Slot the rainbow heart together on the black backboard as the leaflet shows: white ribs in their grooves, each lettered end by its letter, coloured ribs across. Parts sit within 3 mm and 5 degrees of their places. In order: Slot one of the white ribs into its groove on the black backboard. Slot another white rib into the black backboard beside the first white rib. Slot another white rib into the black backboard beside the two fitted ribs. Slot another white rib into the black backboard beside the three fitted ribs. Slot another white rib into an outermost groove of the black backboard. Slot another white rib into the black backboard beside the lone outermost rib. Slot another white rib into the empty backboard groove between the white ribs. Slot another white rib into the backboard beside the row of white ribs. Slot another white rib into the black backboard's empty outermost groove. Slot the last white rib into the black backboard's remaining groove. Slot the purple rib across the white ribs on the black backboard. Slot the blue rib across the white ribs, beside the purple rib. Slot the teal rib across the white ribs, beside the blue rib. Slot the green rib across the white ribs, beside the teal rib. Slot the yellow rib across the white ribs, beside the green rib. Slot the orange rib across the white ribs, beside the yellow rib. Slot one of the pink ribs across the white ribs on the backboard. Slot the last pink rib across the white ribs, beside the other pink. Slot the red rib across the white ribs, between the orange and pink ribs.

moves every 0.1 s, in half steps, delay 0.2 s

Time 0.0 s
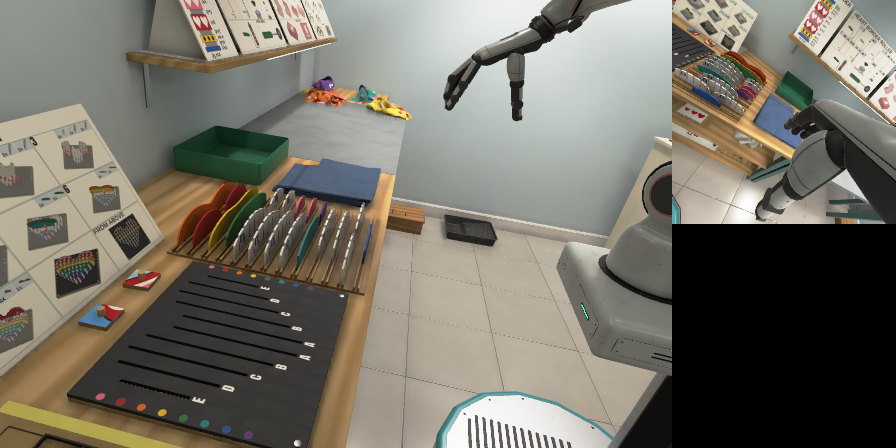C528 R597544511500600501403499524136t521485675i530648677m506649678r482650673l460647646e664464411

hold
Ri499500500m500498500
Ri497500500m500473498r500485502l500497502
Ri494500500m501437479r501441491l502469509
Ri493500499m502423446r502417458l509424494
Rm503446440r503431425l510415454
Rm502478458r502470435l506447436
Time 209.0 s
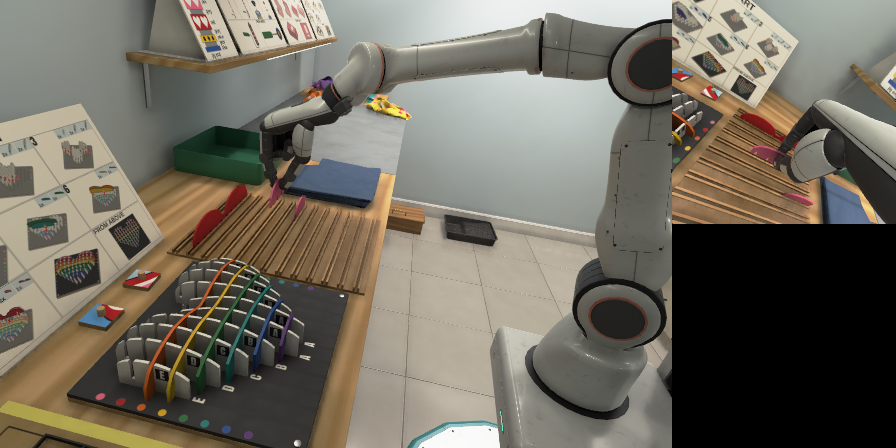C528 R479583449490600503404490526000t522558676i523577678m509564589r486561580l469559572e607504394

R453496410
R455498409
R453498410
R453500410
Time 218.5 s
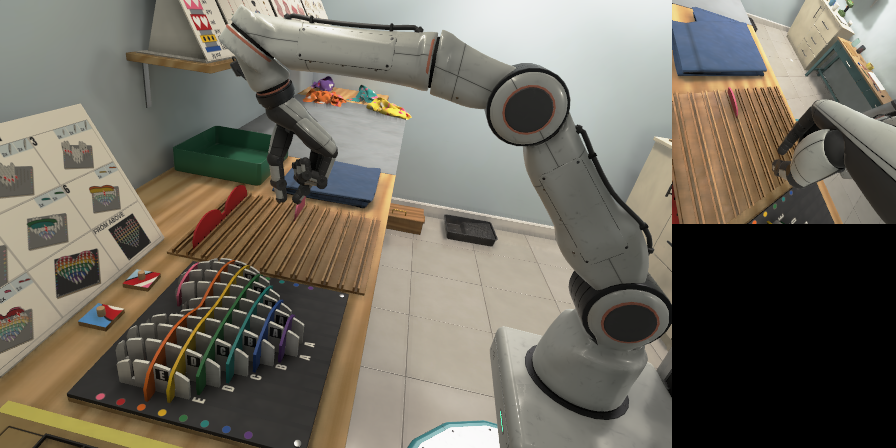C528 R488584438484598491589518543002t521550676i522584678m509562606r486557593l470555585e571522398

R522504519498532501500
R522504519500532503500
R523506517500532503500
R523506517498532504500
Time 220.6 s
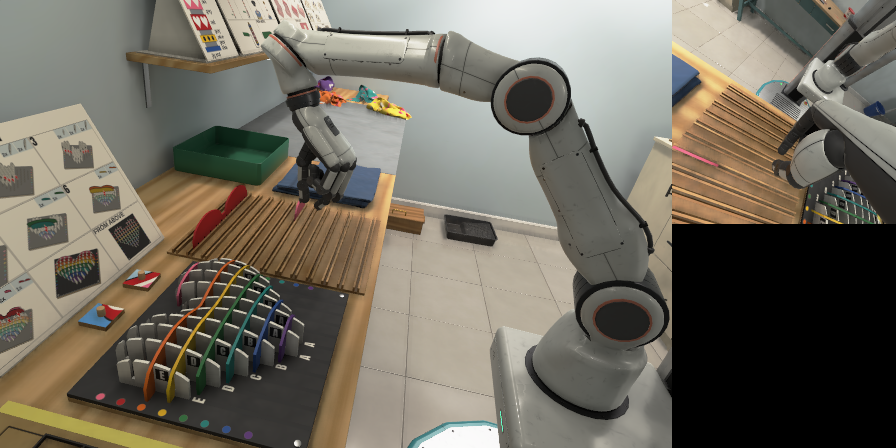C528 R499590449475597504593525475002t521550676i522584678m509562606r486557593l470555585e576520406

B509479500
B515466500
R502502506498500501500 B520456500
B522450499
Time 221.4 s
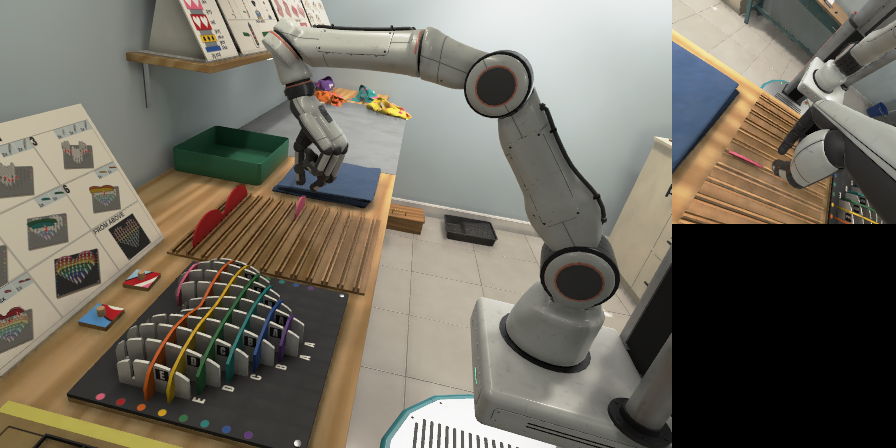C528 R494590476474597504593526475002t521550676i522584678m509562606r486557593l470555585e572520433

hold
hold
R502502496 B500500500
R500528503
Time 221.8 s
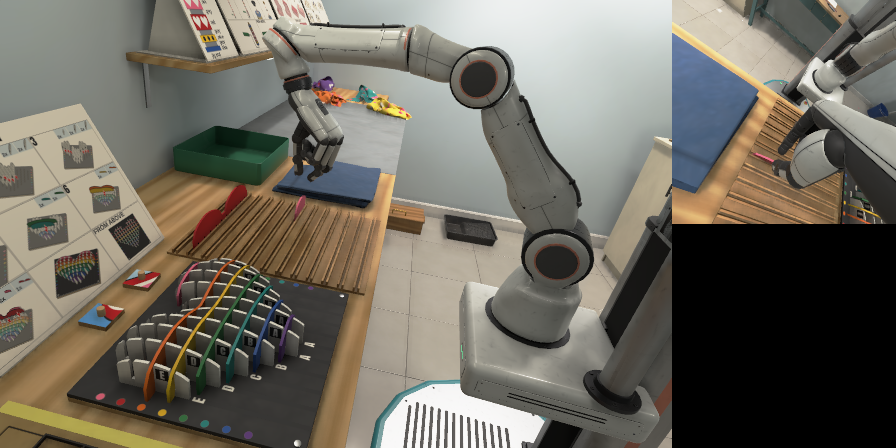C528 R492590488474597504593526474002t521550676i522584678m509562606r486557593l470555585e570520445

R498550507
R500536503
R503508500
hold
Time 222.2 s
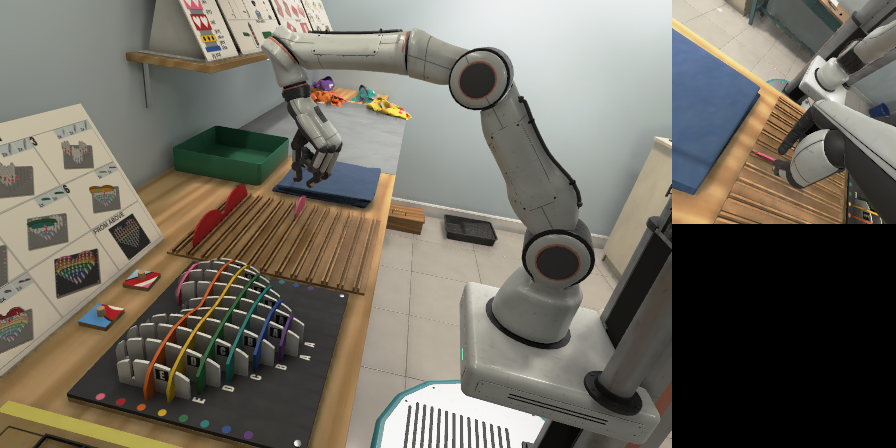C528 R492596488475597504593526474002t521550676i522584678m509562606r486557593l470555585e569521445

hold
R499510496
R498522491
R500528493
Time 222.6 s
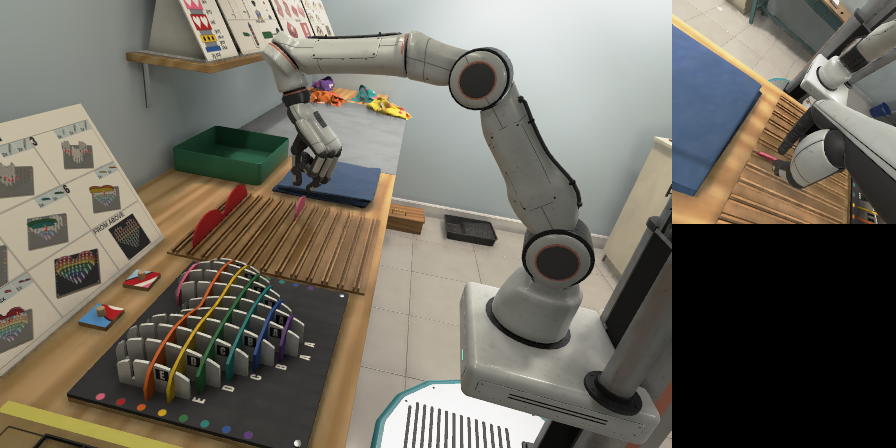C528 R492597488474597504593526474002t521550676i522584678m509562606r486557593l470555585e570521445

R502526499
R503526500
R502524499t500501500i500498500
R502516499t500503500i500496500
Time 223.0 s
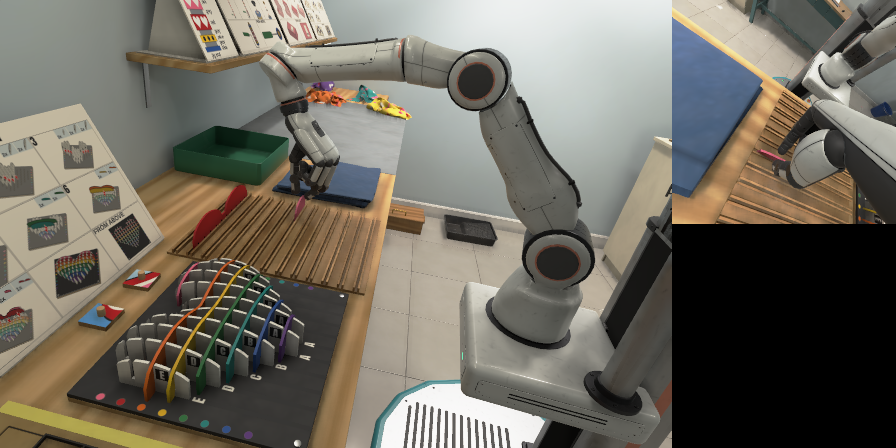C528 R492602487474597504593526475002t521550676i522584678m509562606r486557593l470555585e569521445

hold
R503500500t500503500i501496500
R503498500t500503500i501496500
Ri501496500
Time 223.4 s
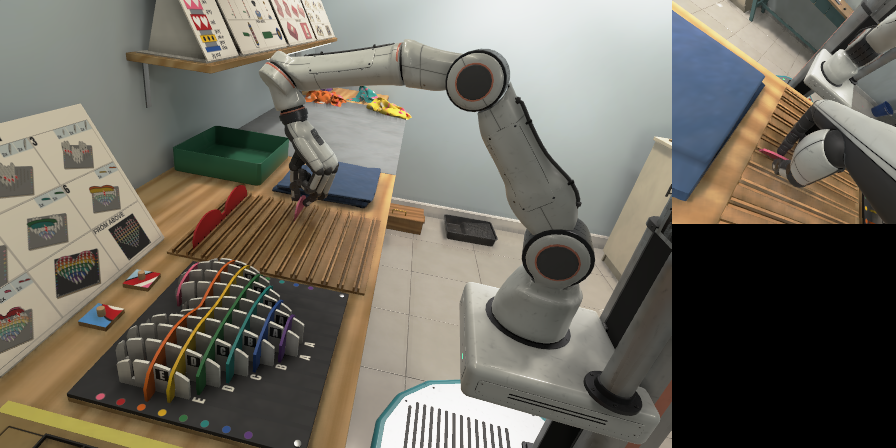C528 R491607487474597504593526474000t521552676i523581678m509562606r486557593l470555585e569521445

Rt500500501i500499500
Rt500503499i500495498m500500499r500500499l500500499
Rt501510496i501490496m500499495r500500496l500500496
Rt501514495i502487495l501500496
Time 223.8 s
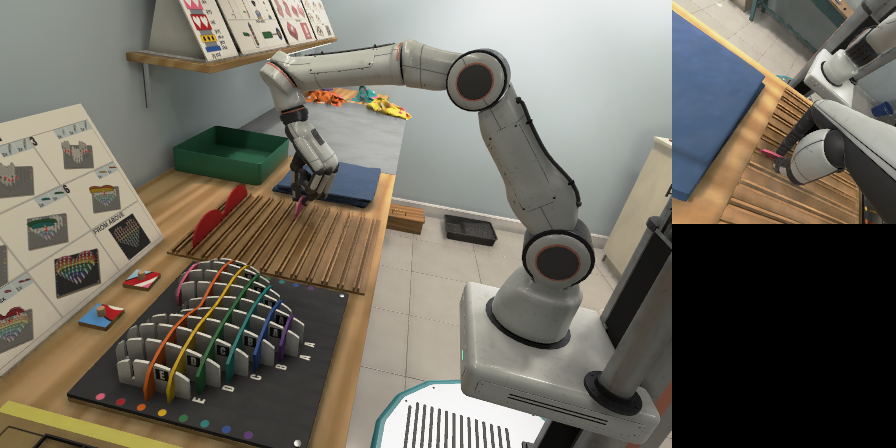C528 R492607487474597504593526474000t522554676i523578679m509562606r486557593l470555585e569521445

Rm500500495r500500496l501501496
R502494499m500500495r500500496l501501496
R500470500i502487495r500500496
R500442500m500500496r500501496l500501497
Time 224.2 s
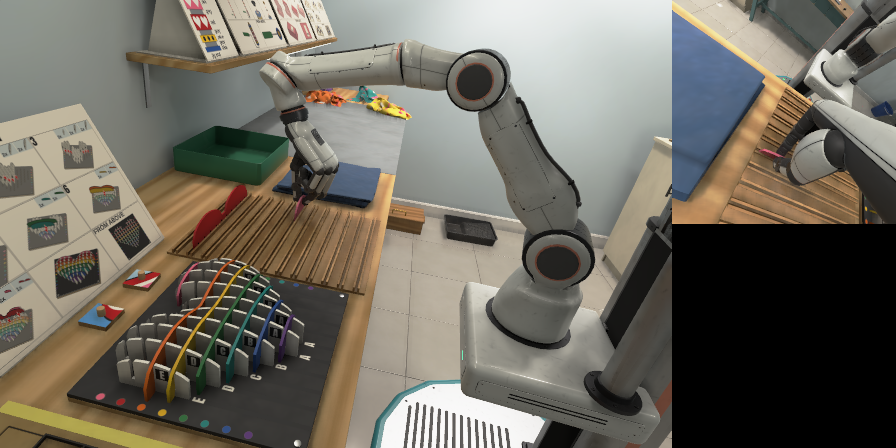C528 R492607487474597504593526474000t522555676i523576678m509562600r486557589l470556581e569521445

R502422499m500500496r500501496l500501497
R500416497500498500500
R496428488500486500500t502512496i502488496m500500496r499501497l500501497
R490450477500474497500
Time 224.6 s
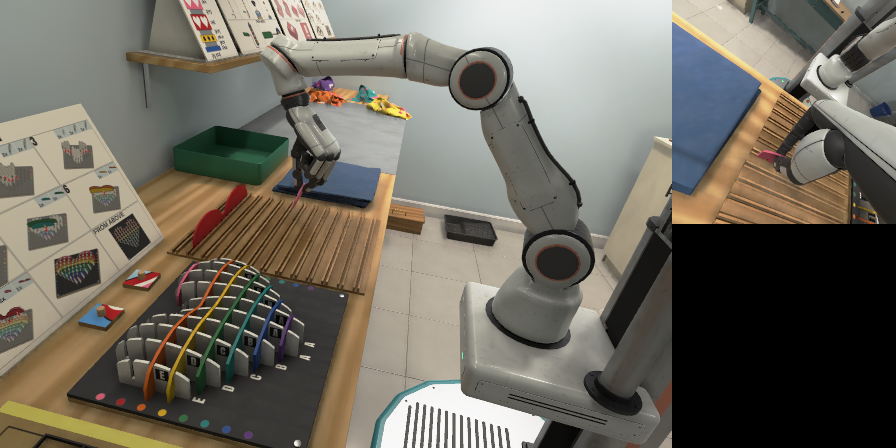C528 R492596487474596504593526475000t521556676i523576677m509562595r486558584l470557576e570520444

R486470465501470494500m500501497r499502498l500501498
R484480457501468494500
R482488453499466496500m500502498r500502498l500501499
R482490451500466497500
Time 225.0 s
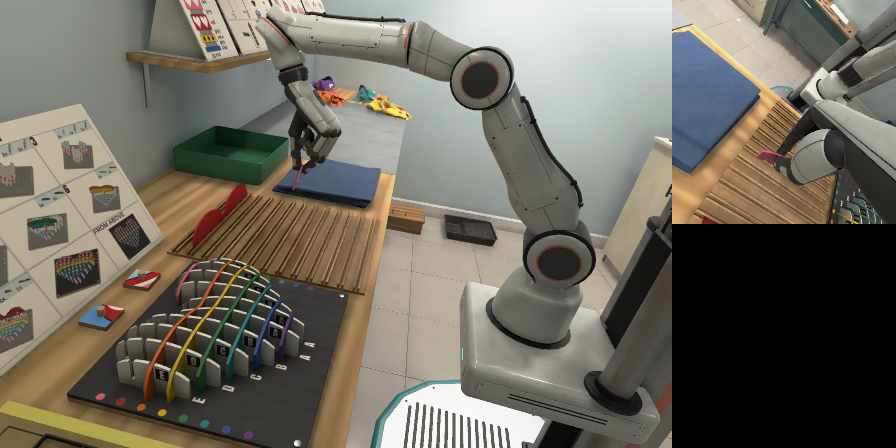C528 R490584482475597500596525490000t521556676i523576678m509563591r486559581l469559574e569520442

R482494451502466496500
R482494451502466496500
R482496453502468496500
R482498451500468497500
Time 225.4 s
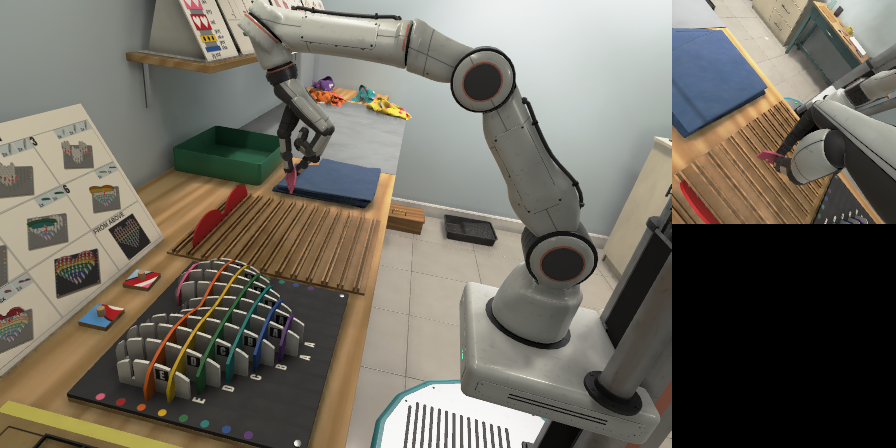C528 R486582471479598494596522516000t521556676i523576678m509565590r486560579l469560573e567520436

R482498451500468497500
R482498451503468498500
R482498451502466499500
R482498451500466497500
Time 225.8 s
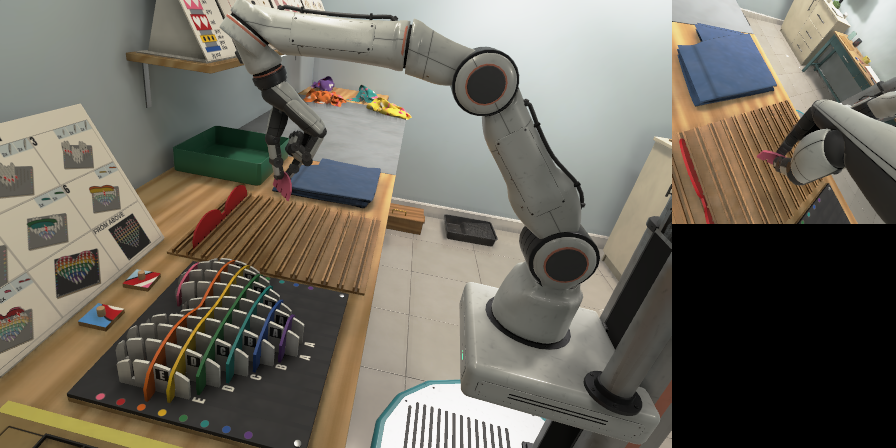C528 R482582460484598490590519540000t521556676i523576678m509565590r486560579l469560573e566520431

R481496452503468498500
R482498451503468498500
R482498451502466499500
R483498452503466500500
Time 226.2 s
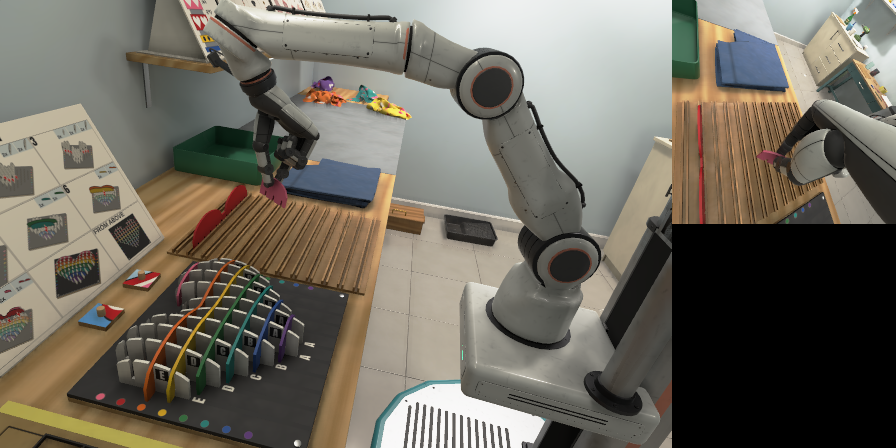C528 R478582450488599489579516559000t521556676i523576678m509565590r486560579l469560573e565520425

R482498451503468500500
R482498451502468499500
R482498451502466499500
R482496451503466500500
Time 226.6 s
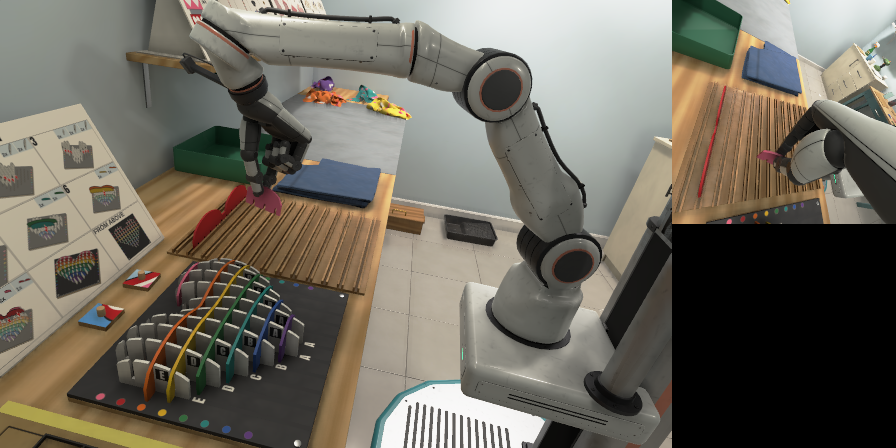C528 R473582438493599489559513579000t521556676i523576678m509565590r486560579l469560573e565520419

R482496451504468502500
R482498451504468502500
R482498451503466500500
R484498449503466500500
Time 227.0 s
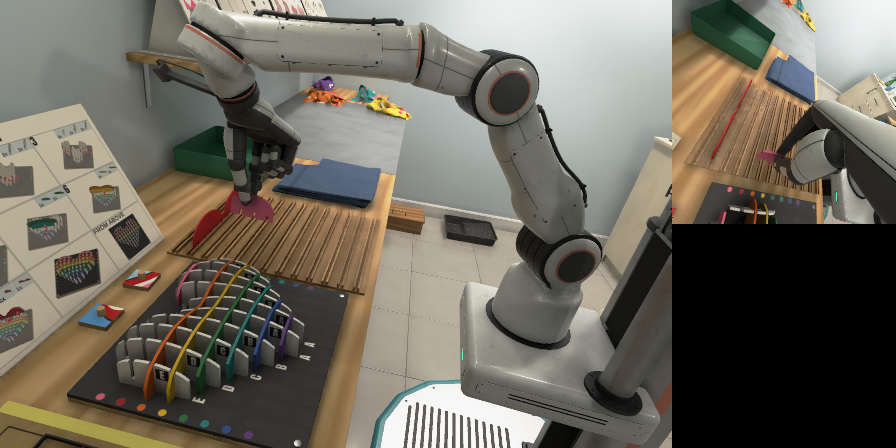C528 R469582427498599490537510592000t521556676i523576678m509565590r486560579l469560573e565520414

R484498449503466500500
R484498449501466502500
R482498451502468503500
R483496452502468503500
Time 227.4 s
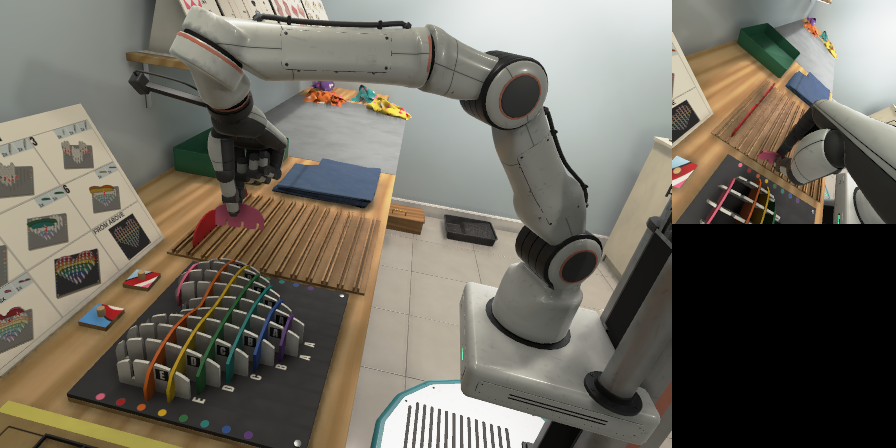C528 R465582415501600493512507599000t521556676i523576678m509565590r486560579l469560573e566520409

R484496449502466503500
R485496451502466503500
R484498449502466503500
R483498452502468503500
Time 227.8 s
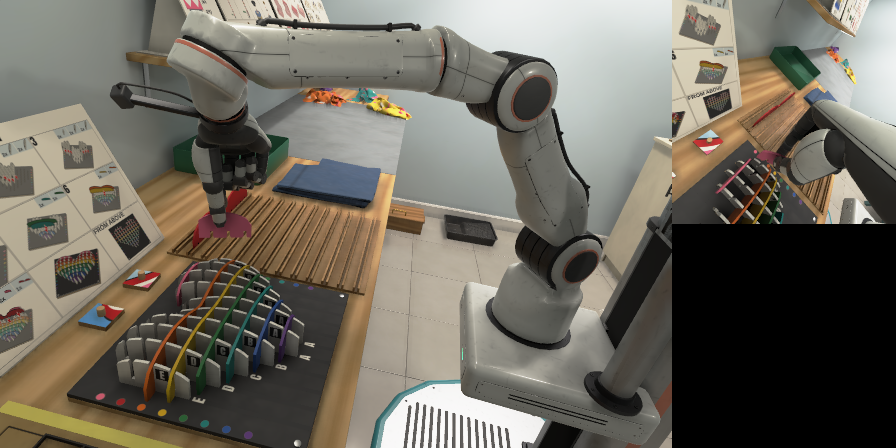C528 R461582404502600496487504599000t521556676i523576678m509565590r486560579l469560573e568519405

R483496452501468504500
R485496451501466504500
R485496451501466504500
R485498451501468504500
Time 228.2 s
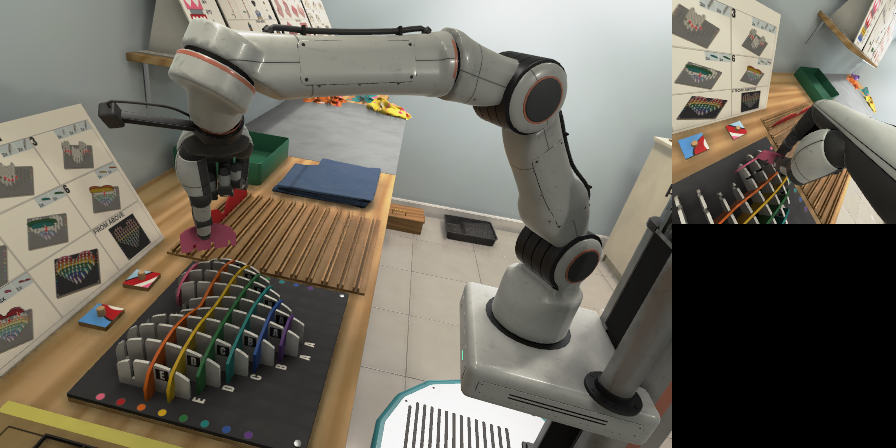C528 R457582393502600499462501593000t521556676i523576678m509565590r486560579l469560573e570519402

R483498452501466504500
R485496451501466504500
R485496451501468504500
R483498452499468506500
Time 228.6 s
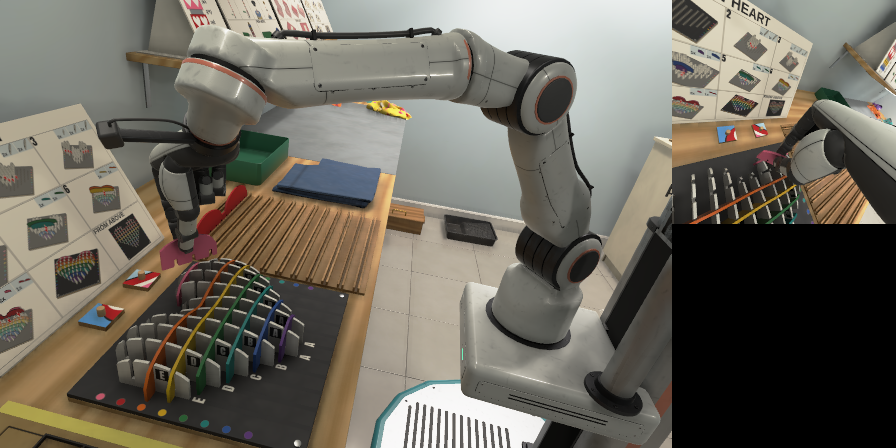C528 R453582382500600502440499580000t521556676i523576678m509565590r486560579l469560573e571518400

R483502452499466506500
R486502453499466506500
R485504454499466506500
R485504454499466506500
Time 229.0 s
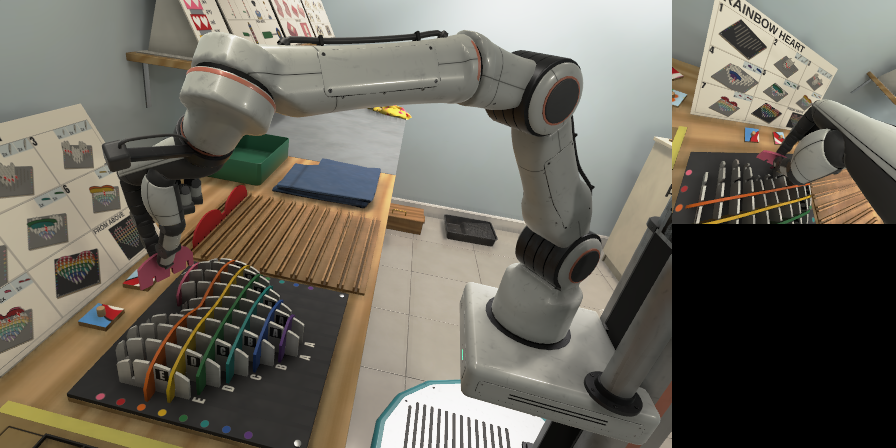C528 R449582371497600503421496562000t521556676i523576678m509565590r486560579l469560573e573518398

R486510455498468504500
R487516460498470504500
R492526473496474505500
R497528487496482505500
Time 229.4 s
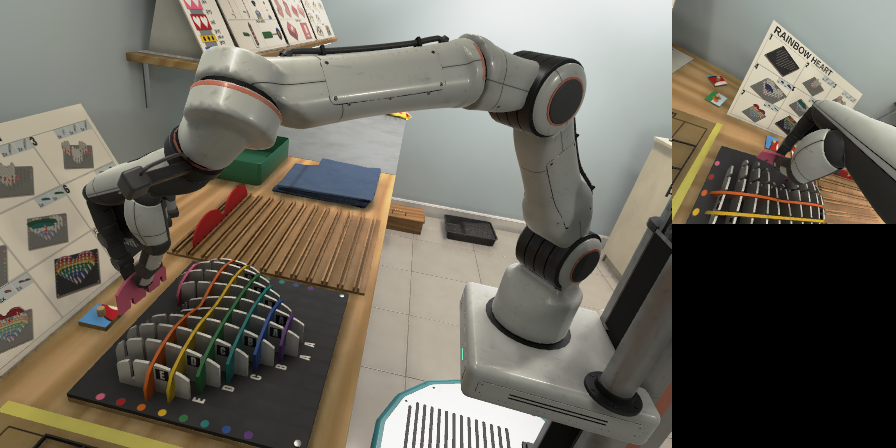C528 R445584360494600503408493540000t521556676i523576678m509565590r486560579l469560573e573518397

R500516497498490504500t503512496r500501500
R501504502
hold
hold
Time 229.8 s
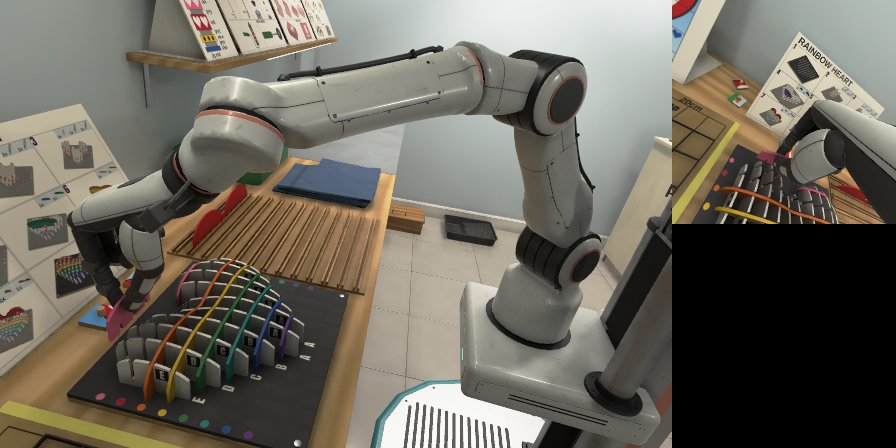C528 R443589356491600502404491526000t521556676i523576678m509565590r486560579l469560573e573518398

hold
hold
R502496503
hold
R502496503
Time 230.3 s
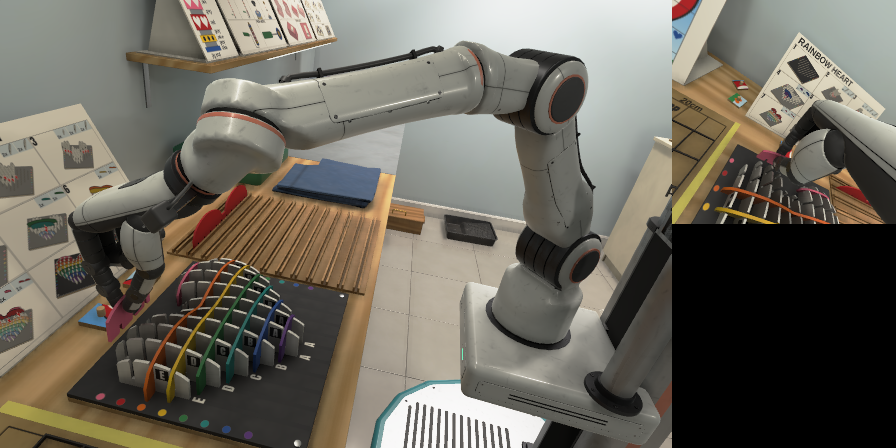C528 R443590356491600501404491526000t522556676i523576678m509565590r486561580l469560573e574518398

hold
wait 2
R503500500499502498500
R506504501498502497500
R507508500498502497500
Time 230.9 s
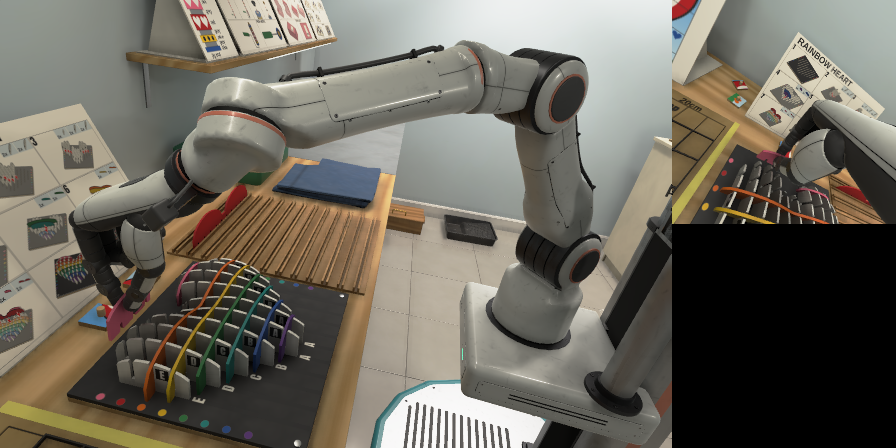C528 R443589356491600501404491526000t522556676i523576678m509565590r486561580l469560573e574517398

R507508500498502497500
R506512501
R502518503
R502524503
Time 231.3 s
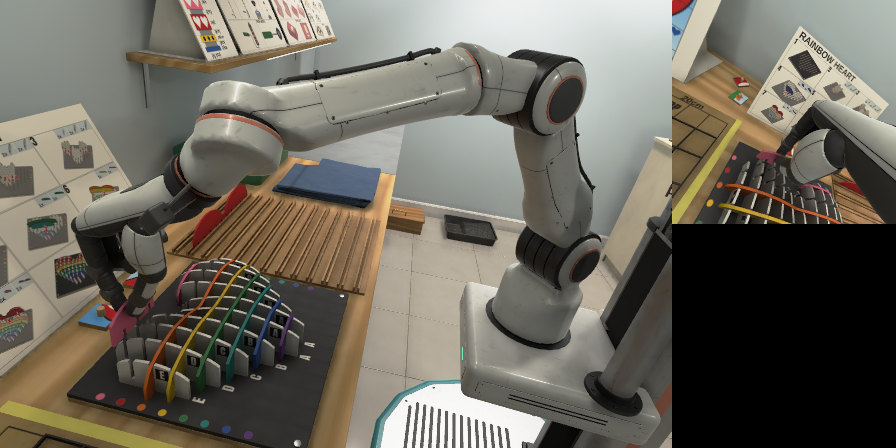C528 R444592356493600500404494528000t522556676i523576678m509565590r486561580l469560573e573518398

R503526500
R503526500
R503526500
R502520503
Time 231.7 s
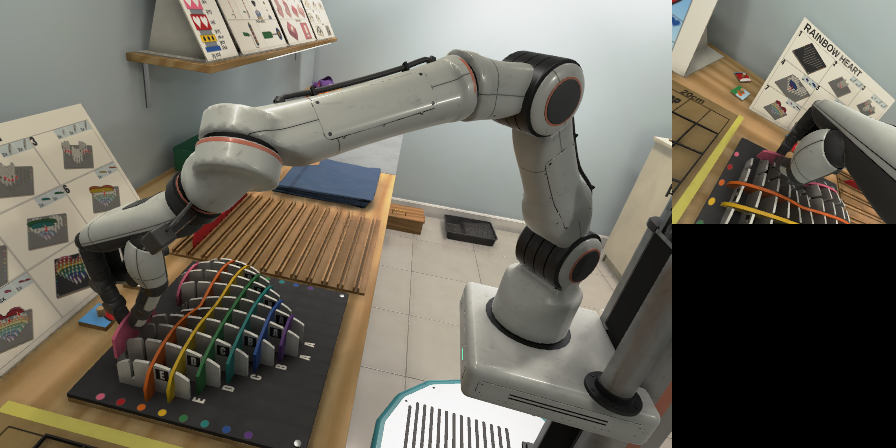C528 R444597356494600500404494528000t522556676i523576678m509565590r486561580l469560573e573518398

R502514503
R501514502
R503516500
R503510500
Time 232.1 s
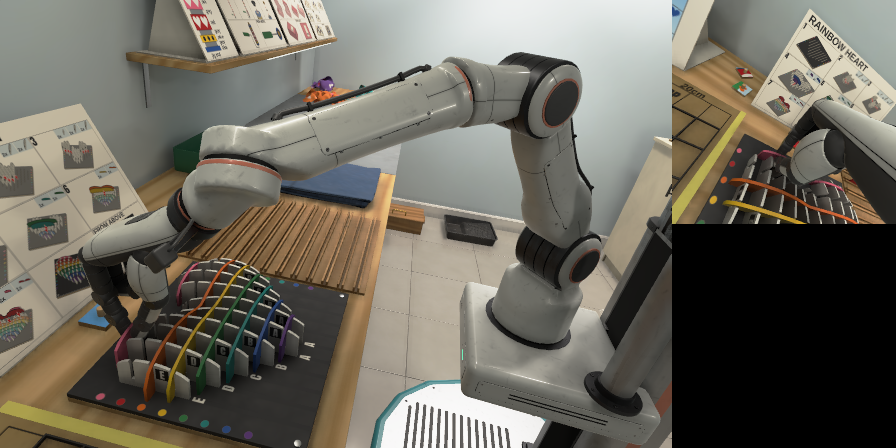C528 R444602356494600500404494528000t522556676i523576678m509565590r486561580l469560573e572519398

hold
hold
Rt502509497i501491497
Rt501503499i501497499
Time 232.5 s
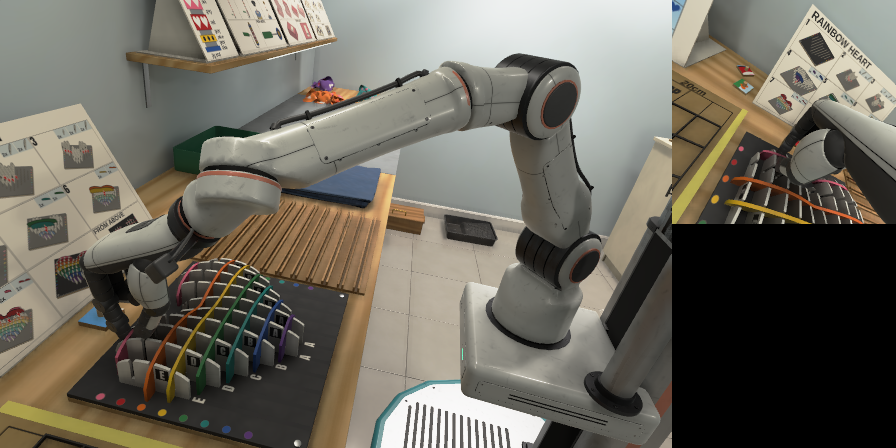C528 R444604356494600500404494528000t522556676i523576678m509565589r486561580l469560573e571519397

R501496502t500499500i500501500
R501494502t500499500i500501500
R502492503t500498500i499502500
R504490502t500499500
R503488500
R503484500
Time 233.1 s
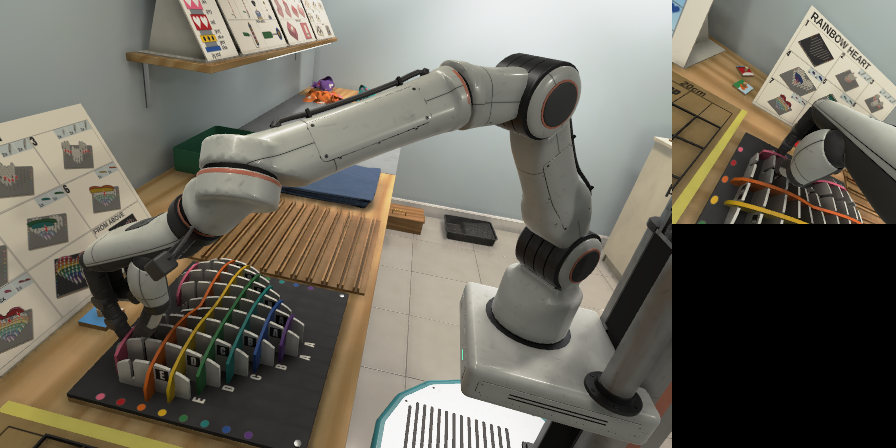C528 R444604356494600500404494528000t521554676i523578678m509565589r486561580l469560573e572519397

Ri500502500m500499502r500499501l500499501
Rm500497505r500496504l501497504
R501498502t500499500i499503500m500496508r500497509l502496506
Rt500499501m500500507r500500507l501499506
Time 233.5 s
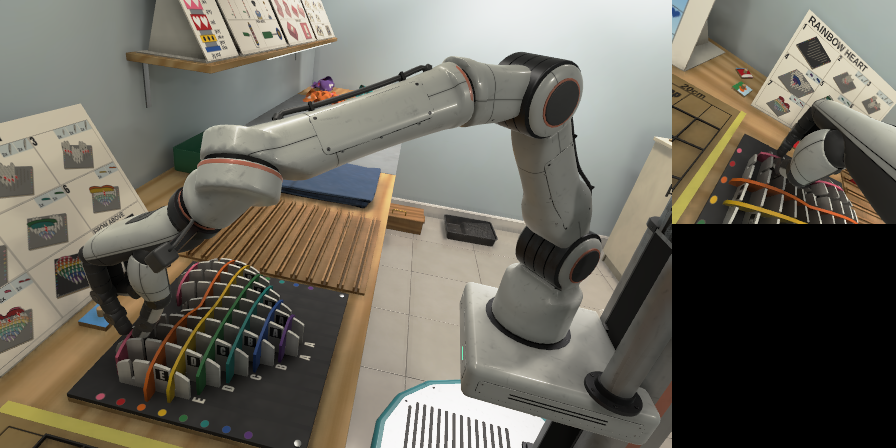C528 R444601356494600500404494528000t521553676i523579678m509564591r486560580l468559573e572519398

R501492502m500500505r500500504l500499504
R503468500i500501500m500500503r500500503l500500502
R502442506t500499500m499500503r500500503l500500502
R505436539m499500503r500500503l501500502
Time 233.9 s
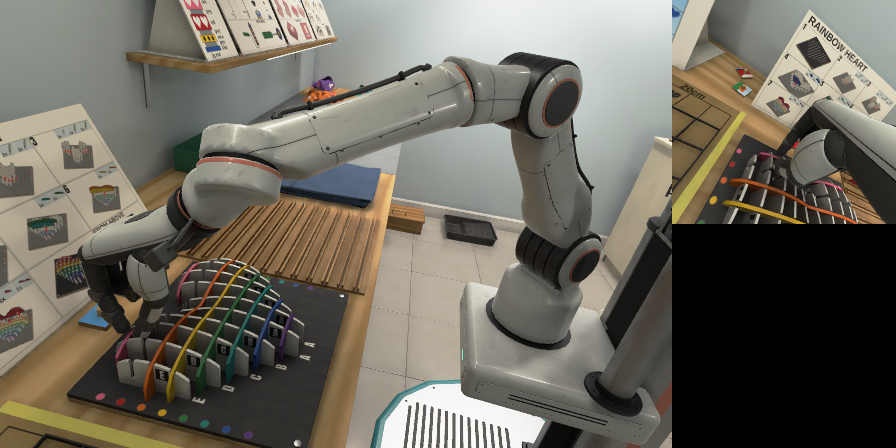C528 R444601356494600500404494528000t521552677i523581678m509562599r486558588l469556580e572519398

R506448576m500500503r500500503l501500502
R505464602m500500503l501500502
R507482608m500500503r500499502l500500502
R507494611
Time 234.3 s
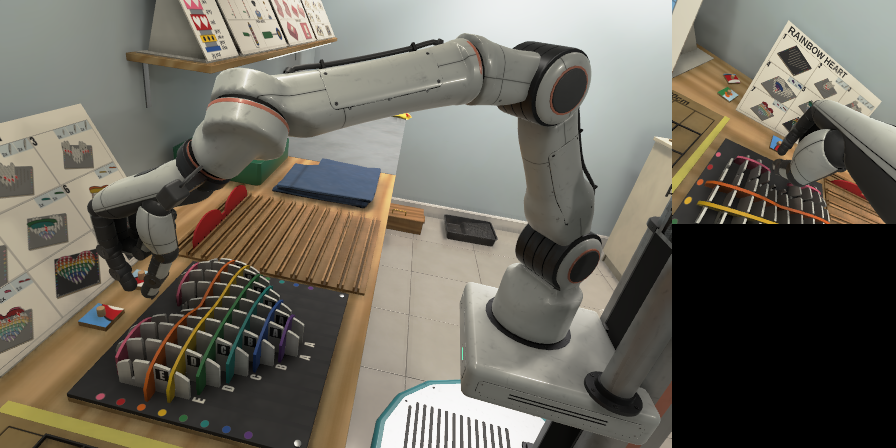C528 R445588367493600500404494528000t521551677i523582678m509561603r486558592l470556583e576515402

R507496611
R508496612501500502500
R508496612
R508498612503500500500
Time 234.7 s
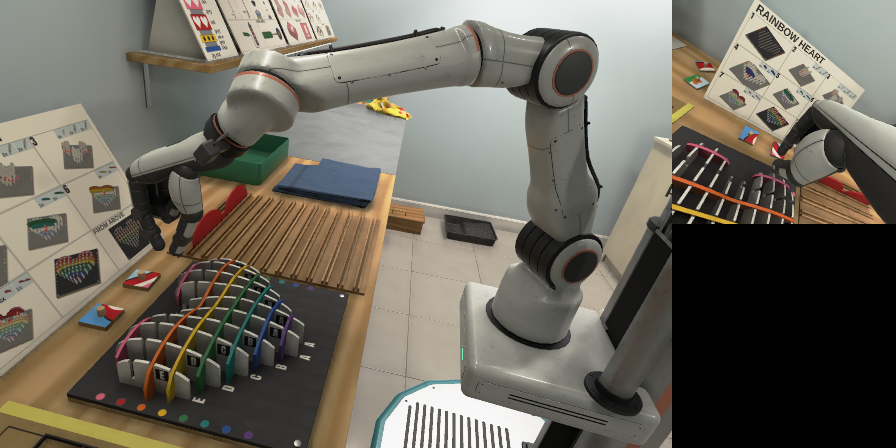C528 R445587391493600500404494527000t521551677i523582678m509561605r486557594l469556584e582510411

R509498610
R509498610500500500500
R507496611
R507498614501500502500
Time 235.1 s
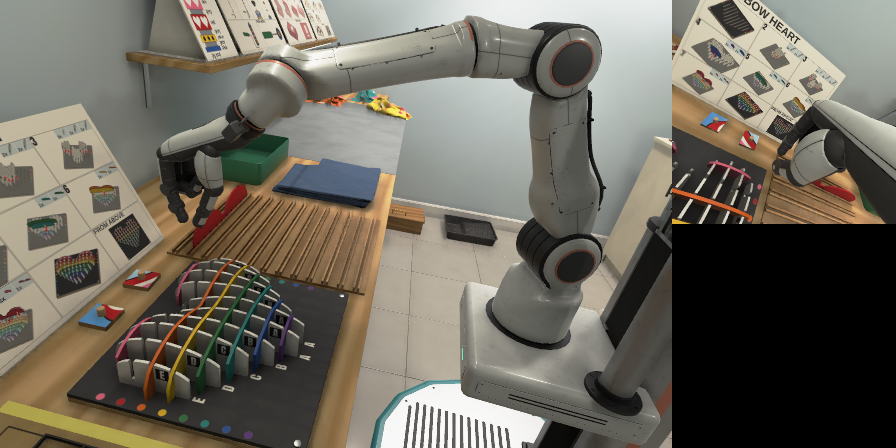C528 R447587415493600500404493527000t521551677i523582678m509561605r486557594l469556584e586508418

R507498611
R509498610
R509500610
R508504612501500502500
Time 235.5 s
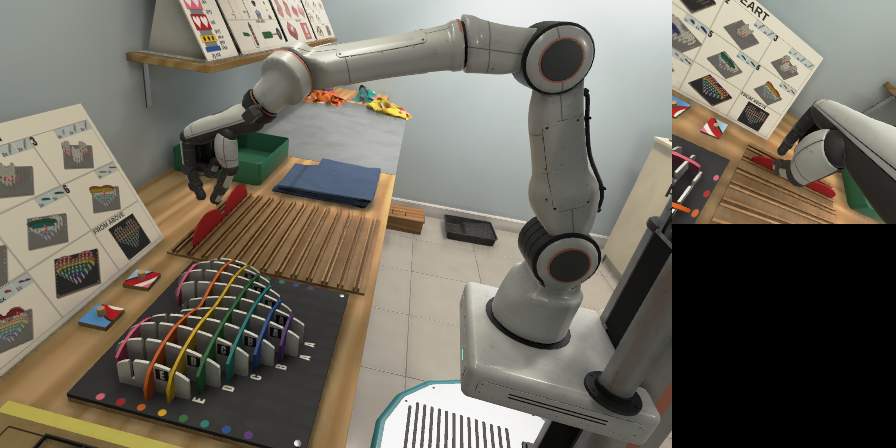C528 R447587440492600500404492526000t521551677i523582678m509561605r486557594l469556584e587508424

R507508608
R507524598
R504542578501500502500
R505550546
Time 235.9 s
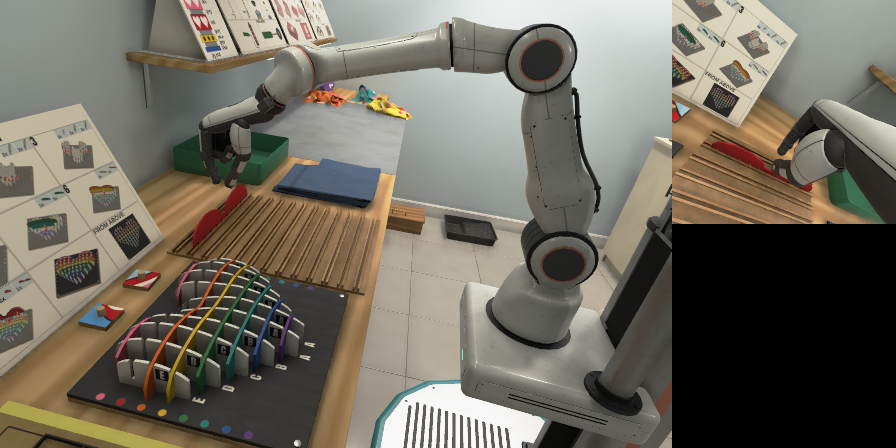C528 R449588461492600501404492526000t521551677i523582678m509561605r486557594l469556584e585509431

R504542515
R503522498
hold
hold
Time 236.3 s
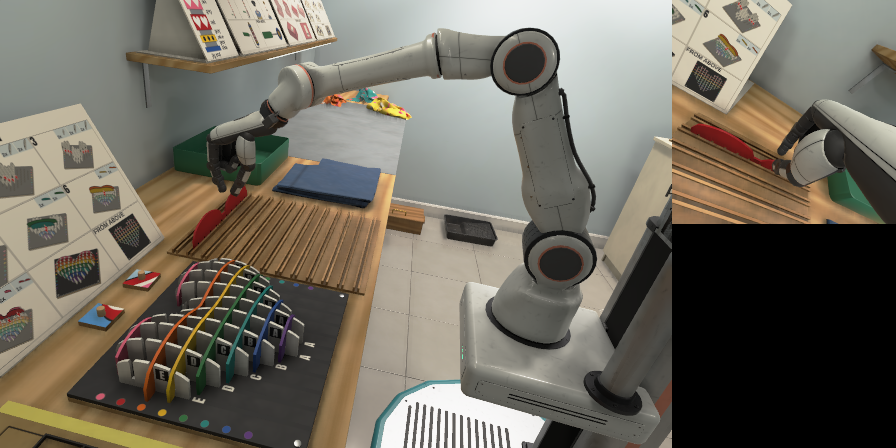C528 R449598472492600501404492526000t521551677i523582678m509561605r486557594l469556584e582511435

hold
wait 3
R502500499
hold
hold
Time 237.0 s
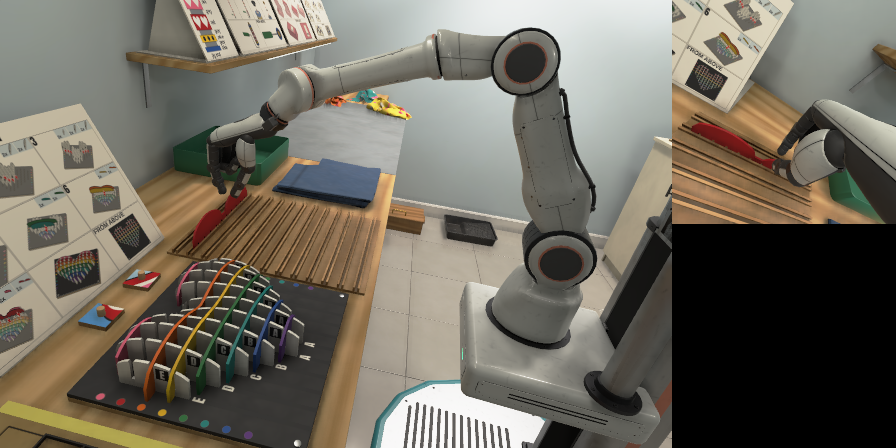C528 R449599472491600501404491526000t521551677i523582678m509561605r486557594l469556584e582511435

hold
R500504500
R500510500
R501520502
R503524500503500500500
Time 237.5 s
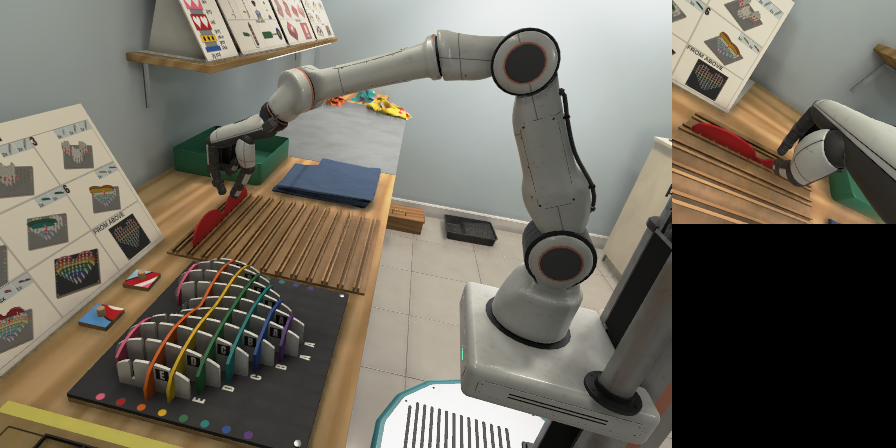C528 R449599472491600501404491526000t521551677i523582678m509561605r486557594l469556584e582511435

R504528499
R504524499t500503500i500498500
R503516500t500505500i500496500
hold
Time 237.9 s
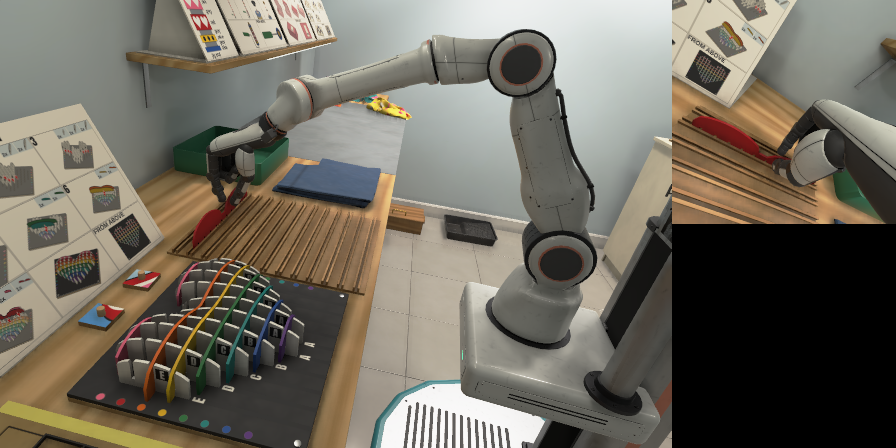C528 R449605472491600502404491526000t521551677i523582678m509561605r486557594l469556584e580512435

R503500500t500505500i500496500
Rt500502500
Rt501504498i501495498m500500499r500500499
Rt501510496i502490496m500500496r500500496l501500496
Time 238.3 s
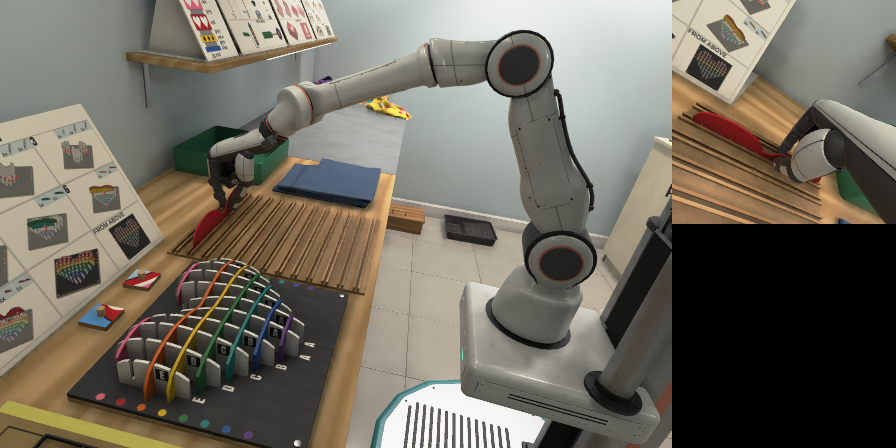C528 R449607472491600503404491526000t521556677i523579678m509561605r486557594l469556584e580512435

Rt501515495i502487495m500499495l501501496
Rt501514495m500500495r500500496
Rm500500495r500500496l501501496
Ri502487495m500500496r500500496
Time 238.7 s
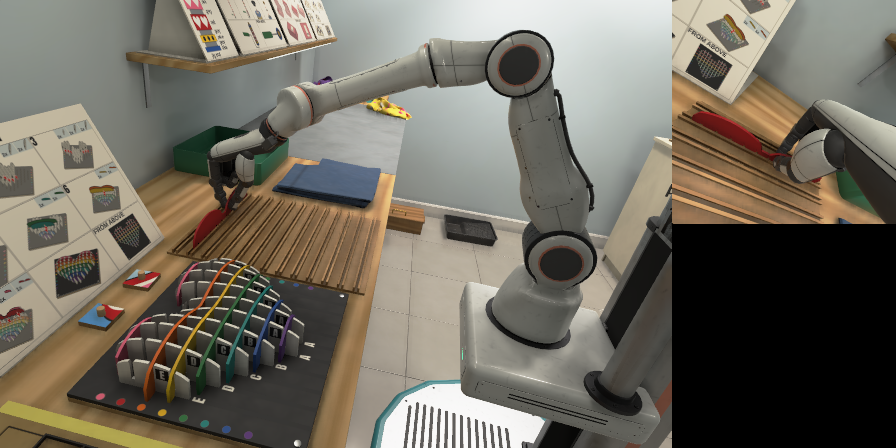C528 R449608472491600503404491526000t521557676i523577678m509561602r486557590l470556581e580512435

R502494499m500500496r499501496l500501497
R502470499m500500496r499501496l500501497
R500442500
R501416502m500500496r500501496l500501497
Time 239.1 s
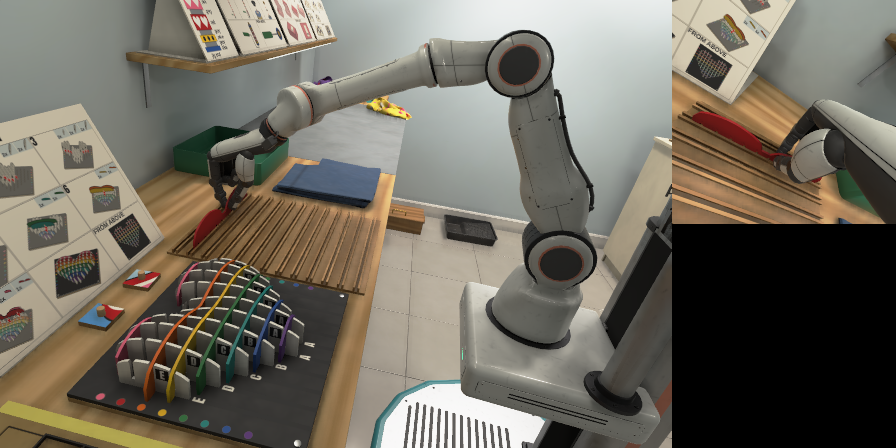C528 R449608472491600503404491526000t521557676i523577678m509561597r487557586l470557577e580512435

R502406496
R502410470m500501496r500502498l500501498
R504426439
R507452414m500502498r499502499
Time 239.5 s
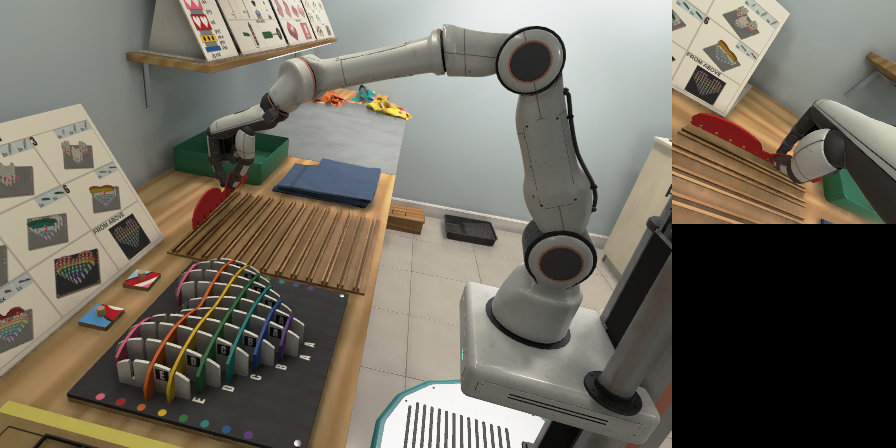C528 R449591471491600503404491526000t521557676i523577677m509562592r486558581l469559574e584510434

R510472401
R509488397
R509494397
R509498397
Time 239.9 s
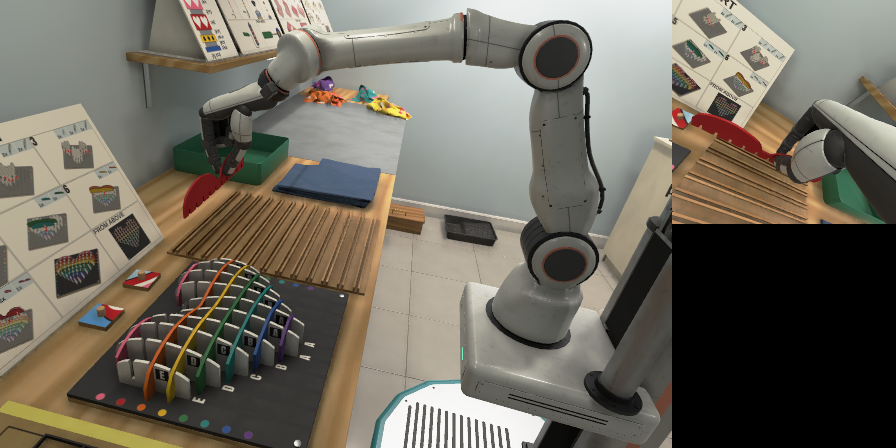C528 R450580457491600503404490526000t521557676i523577677m509564589r486560580l469559573e590507428

R510498394
R510498394
R511498396
R509498397
